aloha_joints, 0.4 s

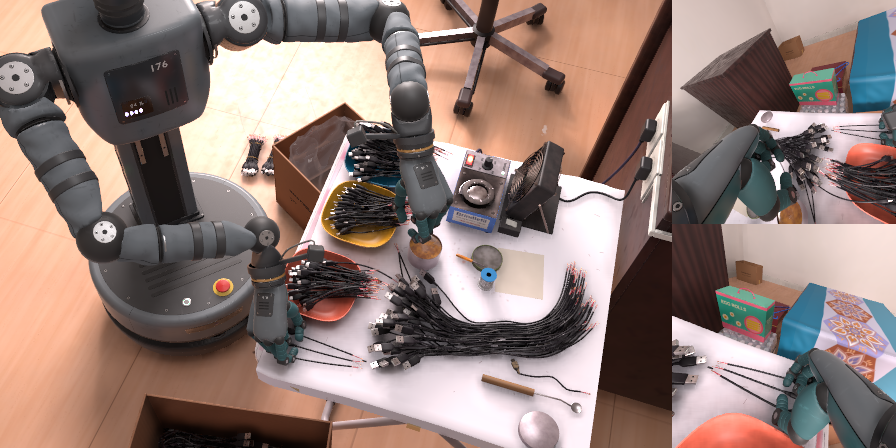R joints 64 -2 -99 73 -157 83 -40, 504 85 -2, 29 31 -91, 73 -68 0, 4, tips 18 33 107, 18 61 108, 6 44 74, -10 40 66, -21 39 60. L joints 47 76 -37 108 73 -66 30, 465 310 179, 0 -14 -99, -100 0 0, 7, tips 17 -31 107, 18 -63 107, 6 -44 74, -10 -40 66, -22 -39 60. Torso joints 438. Camera 1026 -131 1218, -49 27 -83, 45 89 2
[0.818, 1.329, -0.650, 1.884, 1.279, -1.160, 0.526, 0.08, 0.017, -0.031, 0.107, 0.018, -0.063, 0.107, 0.006, -0.044, 0.074, -0.010, -0.040, 0.066, -0.022, -0.039, 0.060, 1.122, -0.042, -1.724, 1.275, -2.741, 1.444, -0.692, 0.04, 0.018, 0.033, 0.107, 0.018, 0.061, 0.108, 0.006, 0.044, 0.074, -0.010, 0.040, 0.066, -0.021, 0.039, 0.060, 0.438]

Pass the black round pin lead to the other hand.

[0.818, 1.329, -0.650, 1.884, 1.279, -1.160, 0.526, 0.08, 0.017, -0.031, 0.107, 0.018, -0.063, 0.107, 0.006, -0.044, 0.073, -0.010, -0.040, 0.066, -0.020, -0.039, 0.060, 1.122, -0.043, -1.724, 1.275, -2.741, 1.444, -0.691, 0.00, 0.017, 0.038, 0.107, 0.018, 0.056, 0.108, 0.006, 0.044, 0.074, -0.010, 0.040, 0.067, -0.021, 0.039, 0.060, 0.438]
